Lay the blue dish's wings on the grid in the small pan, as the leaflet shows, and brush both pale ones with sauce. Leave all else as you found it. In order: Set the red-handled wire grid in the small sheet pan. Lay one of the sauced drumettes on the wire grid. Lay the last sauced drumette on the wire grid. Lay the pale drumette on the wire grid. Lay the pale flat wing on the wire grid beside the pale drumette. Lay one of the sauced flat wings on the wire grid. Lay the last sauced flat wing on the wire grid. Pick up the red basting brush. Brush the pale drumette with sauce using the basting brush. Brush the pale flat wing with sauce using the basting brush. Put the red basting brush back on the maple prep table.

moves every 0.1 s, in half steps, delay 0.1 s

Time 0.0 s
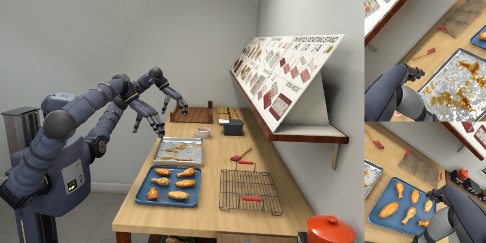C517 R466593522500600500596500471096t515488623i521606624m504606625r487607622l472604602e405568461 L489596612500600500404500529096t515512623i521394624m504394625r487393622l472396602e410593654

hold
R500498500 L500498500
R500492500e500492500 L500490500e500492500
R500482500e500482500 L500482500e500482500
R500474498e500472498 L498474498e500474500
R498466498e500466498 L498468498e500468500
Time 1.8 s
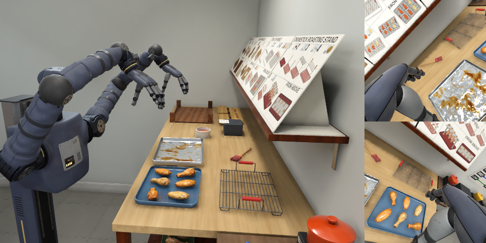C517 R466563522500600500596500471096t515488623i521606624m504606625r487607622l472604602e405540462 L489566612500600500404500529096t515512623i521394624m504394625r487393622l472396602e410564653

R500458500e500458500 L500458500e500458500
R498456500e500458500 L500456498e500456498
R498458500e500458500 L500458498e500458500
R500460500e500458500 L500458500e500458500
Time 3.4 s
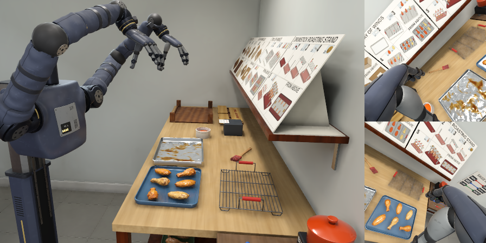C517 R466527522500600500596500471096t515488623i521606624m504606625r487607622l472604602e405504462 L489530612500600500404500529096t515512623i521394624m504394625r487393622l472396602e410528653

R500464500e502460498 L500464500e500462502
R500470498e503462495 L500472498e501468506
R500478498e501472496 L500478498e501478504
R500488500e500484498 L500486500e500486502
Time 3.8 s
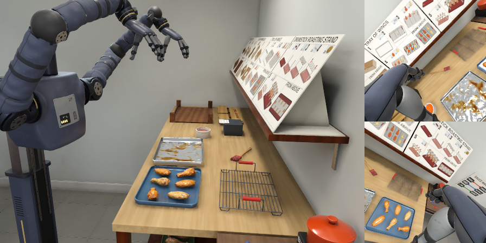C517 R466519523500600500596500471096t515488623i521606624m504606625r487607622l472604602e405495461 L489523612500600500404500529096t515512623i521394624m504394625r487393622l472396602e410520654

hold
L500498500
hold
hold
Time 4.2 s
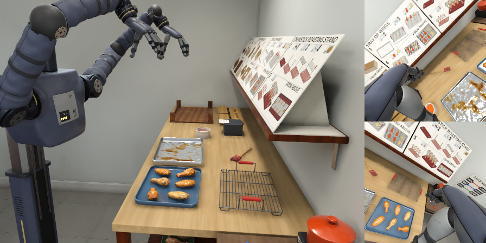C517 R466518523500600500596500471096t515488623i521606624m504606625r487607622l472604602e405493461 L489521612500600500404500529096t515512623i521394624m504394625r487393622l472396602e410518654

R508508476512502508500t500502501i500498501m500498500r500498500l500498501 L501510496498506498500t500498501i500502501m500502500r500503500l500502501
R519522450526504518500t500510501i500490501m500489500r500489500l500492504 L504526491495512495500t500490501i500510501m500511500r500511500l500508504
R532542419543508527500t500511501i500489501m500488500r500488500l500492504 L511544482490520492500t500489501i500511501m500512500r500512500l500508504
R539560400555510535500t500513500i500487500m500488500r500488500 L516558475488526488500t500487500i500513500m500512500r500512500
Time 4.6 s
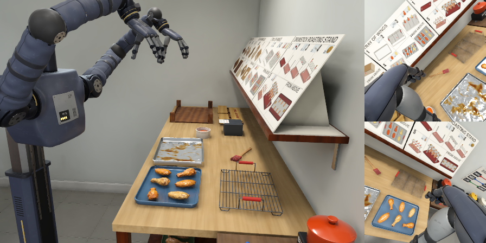C517 R468521517492599512595512469091t515494624i521599626m504600625r488600622l472600605e407496455 L489525611503600497406503535090t515506624i521401626m504400625r488400622l472400605e411521655

R537576392562514540500t500512500i500489500m500488500r500488500l501495503 L515570469485532482500t500488500i500511500m500512500r500512500l501505503
R530584397564516539500t500513500i500488500m500488500r500488500l501488503 L514576463482534477500t500487500i500512500m500512500r500512500l501512503
R518590407564516537500t500514500i500488500m500488500r500488500l500483503 L513576461481534475500t500486500i500512500m500512500r500512500l500517503
R509594417563518535500t500512500i500489500m500488500r500488500l500488501e478616402 L515572457483534473500t500488500i500511500m500512500r500512500l500512501
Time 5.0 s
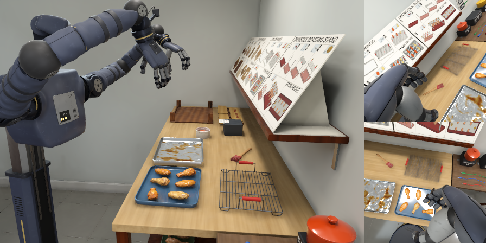C517 R474537496470577556583550474061t515509624i521584626m504585625r488585622l473588610e411516431 L493540603514598484419521554060t515491624i521416626m504415625r488415622l473412609e415542662

R505596426563520535500t500510500i500488500m500488500r500488500l500494499e469612416 L517566450483532471500t500490500i500512500m500512500r500512500l500506499
R500592433563522535500t500509500i500489500m500488500r500489500l500494499 L521562445484530468500t500491500i500511500m500511500r500511500l500506499
R494588444563522533500t500507500i500494500m500495500r500495500l500492500 L526558440486528470500t500493500i500506500m500505500r500505500l500508500
R492582457563526531500t500502500i500497500m500496500r500496500l500496500 L529554438489526472500t500498500i500503500m500504500r500503500l500504500
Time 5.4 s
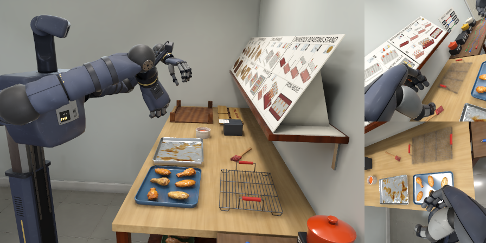C517 R475555483467534588563577494034t515522624i521570626m504571625r488571622l473576609e405541412 L498553592530590467440544567034t515478624i521430626m504429625r488429622l473424609e419567661

R492572467563528531500t500503500i500499500l500496500 L531548437493522471500m500501500l500504500
R493562475563530531500t500505499i500496499m500497499r500499500 L533544437495520472500t500495499i500505499m500503499
R499552484561530532500t500502500i500499500m500499500 L537542436497518474500t500498500i500501500m500501500r500501500
R504544489561530532500e455564486 L541542436500516476500t500494499i500503499m500502499
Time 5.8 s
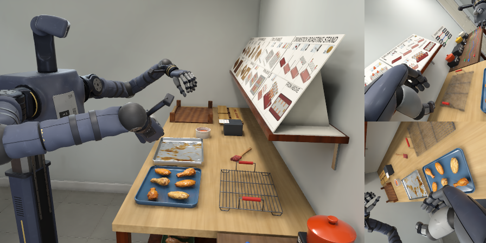C517 R474568477484484598546586521026t515526624i521567625m504568625r488569622l473571609e393562403 L505563578540581458462557573027t515475624i521433625m504432625r488431622l473429609e422574659

R511534494561532534500 L543542435502516477500t500501500i500498500m500499500
R520526496559534534500i500501500 L543542433504514477500
R526520495557534534500 L541542434506512479500m500499501
R530518495557534534500 L539542434509512480500
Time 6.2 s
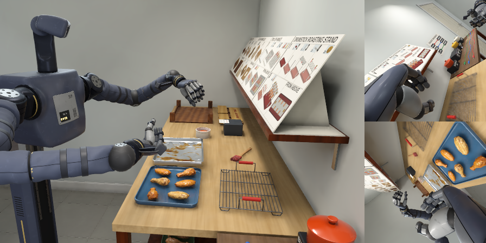C517 R478573475515444581534580549027t515525624i521568625m504568625r488569622l473571609e385575401 L515572563549575454481560577027t515474624i521432625m504431625r488431622l473429609e432584650

R535518494557532536500 L539542434511512480500
R541520491556532539500 L539546434513510479500
R547524488554532543500 L539548436515510481500
R548528485553532545500 L538548438515510481500
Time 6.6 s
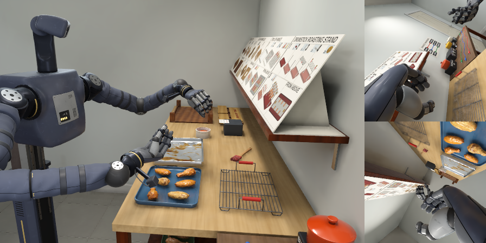C517 R488577471550426546529563572028t515525624i521568625m504568625r488569622l473571609e381588404 L523582549555571456496555583028t515475624i521432625m504431626r488431622l473429609e442594638

R548536483553530545500 L536550439517510481500
R548542483551528548500 L536552439519510480500
R548550483550526550500 L534554439521510482500
R548554485548524552500 L532556439521510482500
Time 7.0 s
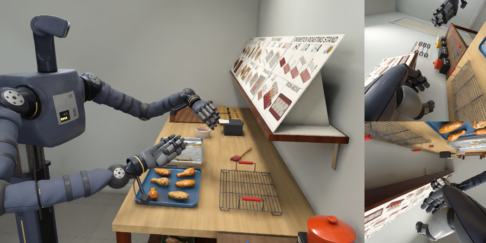C517 R499585466579439505527542586028t515525624i521568625m504568625r488569622l473571609e381601411 L531592536562568461510543590028t515475624i521432625m504431626r488431622l473429609e450598625

R546562486547522557500 L532558439523510482500
R542564486545520559500e521542547 L530560442525510479500
R540566487543518559500e527530540 L529562444527512479500
R538568485542514562500e535508526 L525562447527512481500
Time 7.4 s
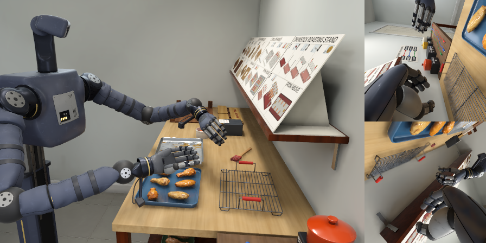C517 R510600462595480477528523593028t515525624i521568625m504568625r488569622l473571609e384611420 L538605524568565467522524594028t515475624i521432625m504431626r488431622l473429609e455600613

R536564475540512562500 L522558451525512483500
R532558466538510564500 L517552458522510486500
R527544444538510564500 L513538469518508489500
R521528425535510559500 L507524481513506492500
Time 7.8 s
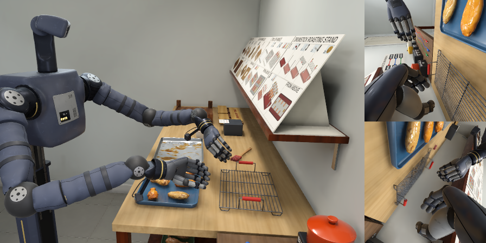C517 R517616456590532470529508595028t515525624i521568625m504568625r488569622l473571609e392609422 L543617514573562473531505595028t515475624i521432625m504431626r488431622l473429609e459600601

R513512427526508544500 L503512491
R506500444517506529500 L500504498
R501496469509504515500
R500496490
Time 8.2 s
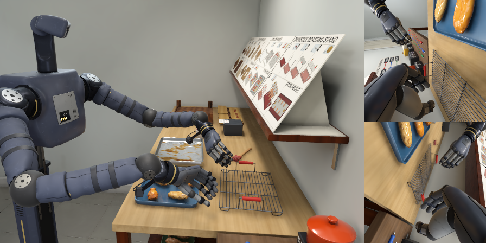C517 R519619442575561474533500594028t515525624i521568625m504568625r488569622l473571609e399599419 L544619512574562474533500594028t515475624i521432625m504431626r488431622l473429609e460599598

hold
hold
B500500499
B500500489
B500500472
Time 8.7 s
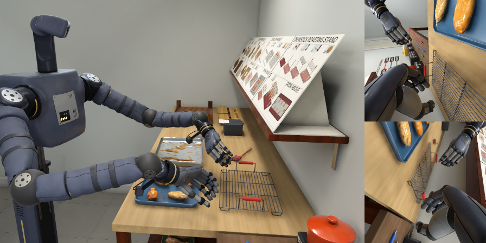C517 R519619441574561473534500594028t515525624i521568625m504568625r488569622l473571609e400598419 L544619512574562474533500594028t515475624i521432625m504431626r488431622l473429609e460599598

R497500496 L497500496 B500500457
R497500492 L497498492 B500500454
B500500464
B501500483
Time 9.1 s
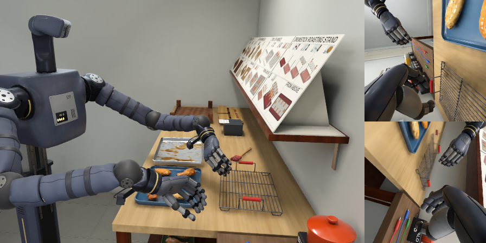C517 R506619422571561465544500590028t515525624i521568625m504568625r488569622l473571609e387598415 L539619490571562465544500590028t515475624i521432625m504431626r488431622l473429609e466600587

R504498509 L504502509 B509500497
B524500502
B538500501
B543500500
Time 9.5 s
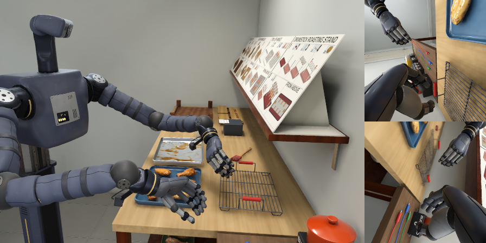C517 R509618419571561464546500589028t515525624i521568625m504568625r488569622l473571609e388598412 L544618486571561464545500589028t515475624i521432625m504431626r488431622l473429609e471600582

L506506491 B539500499
B527500499
B512500502
B502500513
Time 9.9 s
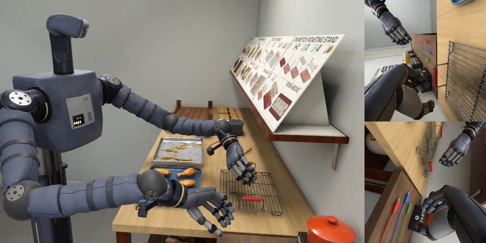C517 R525621410570562464546500589028t515525624i521568625m504568625r488569622l473571609e402598406 L560621477570562464546500589028t515475624i521432625m504431626r488431622l473429609e486599575

B499500530
R488492510 L486492511 B499500547
B499500559
L516512499 B500500566
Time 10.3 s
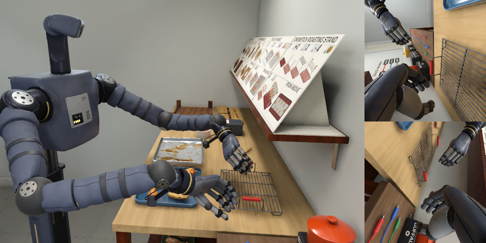C517 R532618427574561471537500593028t515525624i521568625m504568625r488569622l473571609e411598408 L559618498574561471537500593028t515475624i521432625m504431626r488431622l473429609e482600584

R514510498 L514510498 B500500566
B500500559
B500500546
L492494499 B500500530
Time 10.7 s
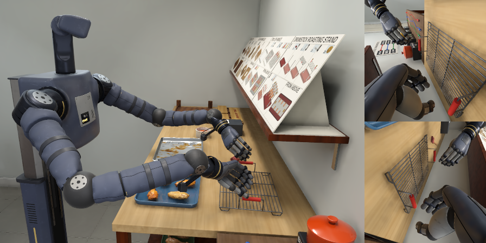C517 R550619458577562485519500598028t515525624i521568625m504568625r488569622l473571609e433598417 L564620532577562485519500598028t515475624i521432625m504431626r488431622l473429609e469600603

R501502494 L501502494
R504506491 L504504491
hold
hold
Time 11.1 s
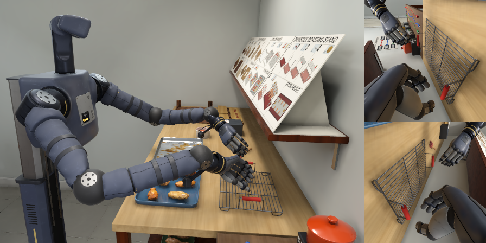C517 R552620464578561487516500599028t515525624i521568625m504568625r488569622l473571609e439598420 L564620538578562488516500599028t515475624i521432625m504431626r488431622l473429609e465600608

R496496503
hold
hold
hold
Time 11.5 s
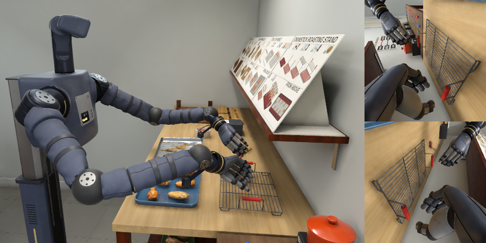C517 R552619464578561487516500599028t515525624i521568625m504568625r488569622l473571609e439598420 L563619538578562488516500599028t515475624i521432625m504431626r488431622l473429609e465600607

hold
hold
R500502502 L500502502
R510520500 L510520500
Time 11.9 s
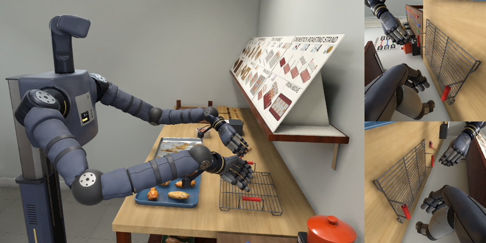C517 R552619464578561487516500599028t515525624i521568625m504568625r488569622l473571609e439598420 L563619538578562488516500599028t515475624i521432625m504431626r488431622l473429609e465600607

R522542500 L522540498
R531556501 L530556499
R531560501 L532560498
R522552500 L524552500
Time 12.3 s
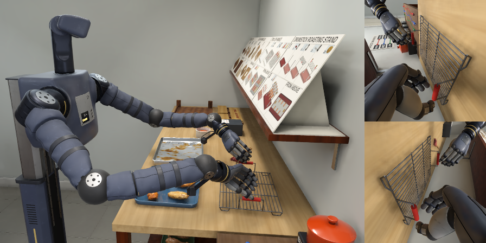C517 R557628464578561487516500599028t515525624i521568625m504568625r488569622l473571609e441600424 L568628538578562488516500599028t515475624i521432625m504431626r488431622l473429609e466601603

R514538499 L514536498
R506520499500500500500 L506518499
hold
hold
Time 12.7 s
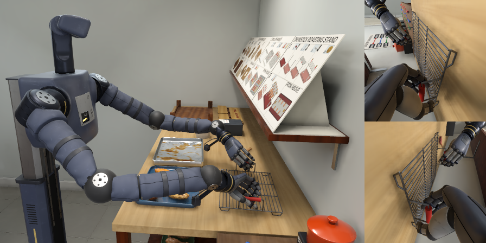C517 R559635464578562488516500599028t515525624i521568625m504568625r488569622l473571609e443602429 L571635537578562488516500599028t515475624i521432625m504431626r488431622l473429609e467602597

L498500500
Rt500504500i500496500m500496500r500495500l500496500 Lt500497501i500503501m500505500r500504500l500504500
Rt500505500i500495500m500495500l500495500 Lt500496501m500506500r500505500l500505500
Rt500505500i500495500m500495500r500495500l500495500 Lt500496500i500505500r500505500l500505500
Rt500504500i500495500m500495500r500494500l500494500 Lt500494500i500507500m500506500r500505500l500505500
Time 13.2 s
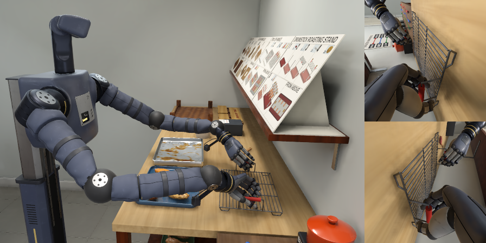C517 R559635464578562488516500599022t515528624i521565625m504565625r488566622l472568610e443602429 L571635537578562488516500599023t515473625i521434626m504435626r488434622l472432609e467602597

Rt500504500i500495500m500495500r500495500l500494500 Lt500495500i500507500m500506500r500505500l500506500
Rt500504500i500495500m500495500r500494500l500494500 Lt500496500i500506500m500506500r500505500l500506500
Rt500504500i500494500m500494500r500494500l500494500 Lt500495500i500507500m500506500r500505500l500506500
Rt500504500i500494500m500494500r500494500l500494500 Lt500495500i500507500m500506500r500505500l500506500
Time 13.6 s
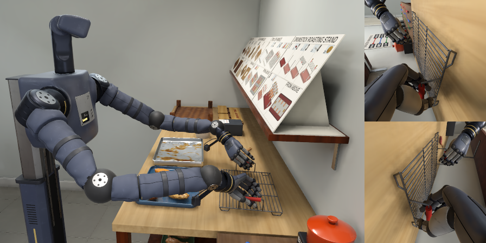C517 R559635464578562487516500599011t515533624i521560626m504559626r488559622l472561610e443602429 L571635537578562488516500599011t515467625i521441626m504442626r488440622l472439610e467602597

Rt500505500i500494500m500499500r500494500l500494500 Lt500495499i500507499m500501499r500505500l500506500
R500500498t500505500i500494500m500500499r500499499 Lt500495500i500505499r500505500
R500498498t500505500 L500496502t500495500m500500499r500501500
R500484498t500505500 L502484502
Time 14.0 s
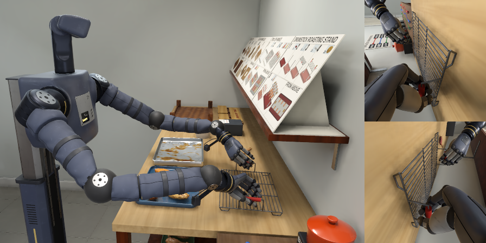C517 R559635464578562488516500599002t515538624i521553626m504557626r487555622l472554610e443602429 L571635537578562488516500599001t515462624i521449625m504444626r487445622l472446610e467602597

R498468498t500503499i500497499m500497499r500499500l500496500 L500470502t500498499r500502499l500504500
R490452500t500508496i499494497m500495498r500499500 L488454502t500493497i499505498m500503498
R478448504t501513494i499490496m500494498r500498499 L476448504t501488495i499507497m500505497
R474454505t502515493m500493497r501497499 L474454505t501486494i499509496m500506497r501503499
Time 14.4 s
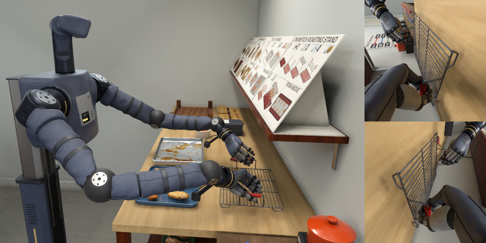C517 R559630463578562487516500599000t515541624i521551626m504557626r487556622l472551610e443600427 L571630537578562488516500599000t515460624i521449626m504443626r487445622l472449610e467601600

R478468504i499491496 L478468504t502485494
R488484500t502514495m501495498 L488484502i499509496
Rt502513495
hold
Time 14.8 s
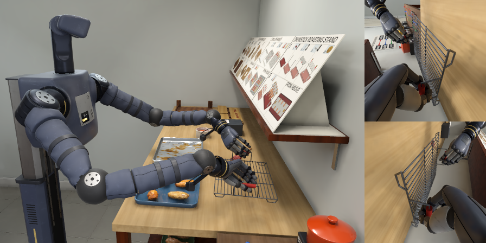C517 R554623464578561488516500599000t515542623i521550625m504556625r488555622l472549610e441599423 L566623538578561488516500599000t515458623i521450625m504443626r488446622l472450610e466600605

hold
R492484522 L490486522
R484474548500498500500 L482474548500498500500
R475472578 L470472581500496500500
